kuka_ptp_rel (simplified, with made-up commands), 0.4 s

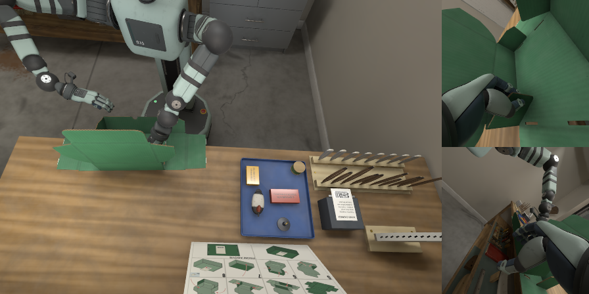R joints 132 50 19 117 -14 -36 -101, 398 -124 874, 0 42 -91, 0 91 42, 58, tips 12 4 105, 18 75 106, 3 74 105, -11 75 102. L joints 132 22 25 105 7 2 -60, 557 131 857, 16 11 -98, -69 72 -3, 0, tips 14 -34 102, 17 -44 105, 3 -42 103, -10 -40 101. Torso joints 631. Base. Camera 839 397 1687, -42 -1 -91, -20 98 7

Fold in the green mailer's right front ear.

R: PTP_REL {A1 -7.47, A2 -5.18, A3 5.82, A4 -9.82, A5 -3.06, A6 -2.16, A7 4.70}
R: GRIP(58.0)
L: PTP_REL {A1 0.12, A2 0.08, A3 -0.03, A4 0.24, A5 0.00, A6 0.15, A7 -0.02}
